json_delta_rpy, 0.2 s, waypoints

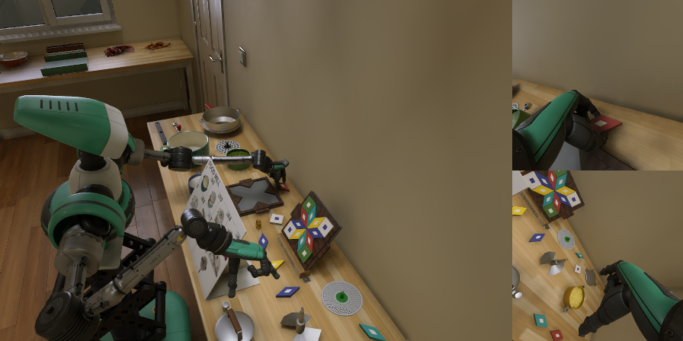R 470 -468 320, 13 -44 -89, 96 26 1, 72, tips 15 -12 123, 15 106 124, 6 43 74, -10 40 66, -21 39 60. L 717 255 24, 20 -14 -97, -56 -83 0, 17, tips 15 -24 124, 15 -68 125, 7 -44 69, -9 -40 61, -21 -40 55. Base. Camera 382 -1036 1073, 14 80 -59, 98 -18 -2

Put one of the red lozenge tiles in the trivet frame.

{"right": {"grip": 0.74, "thumb": {"thumb_x": -0.2, "thumb_y": 0.3, "thumb_z": 0.1}, "index": {"index_x": 0.2, "index_y": 0.1, "index_z": 0.4}, "middle": {"middle_x": 0.0, "middle_y": 0.0, "middle_z": -0.1}, "ring": {"ring_x": 0.0, "ring_y": 0.3, "ring_z": 0.1}, "little": {"little_x": 0.8, "little_y": -0.1, "little_z": 0.0}}, "left": {"position": {"x": 0.3, "y": -0.1, "z": 12.9}, "grip": 0.02, "thumb": {"thumb_x": 1.0, "thumb_y": -12.8, "thumb_z": -2.9}, "index": {"index_x": 1.4, "index_y": 13.2, "index_z": -3.1}, "middle": {"middle_x": 0.0, "middle_y": 0.0, "middle_z": -2.4}, "ring": {"ring_x": 0.0, "ring_y": 0.0, "ring_z": -1.7}, "little": {"little_x": 0.7, "little_y": -0.4, "little_z": -0.7}}, "base": {"forward": 0.1, "left": -0.1, "turn_left": 0.0}}
